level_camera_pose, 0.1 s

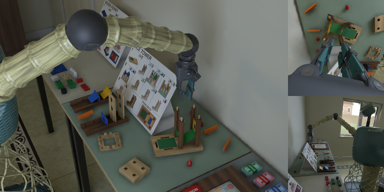R 154 883 1239, 1 100 1, -98 1 -20, 24. Base. Camera 1140, -1 58 81, 100 2 0
R539721560501600501402501480024 B500500500

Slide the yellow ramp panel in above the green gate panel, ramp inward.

R526722569501600501403501477024
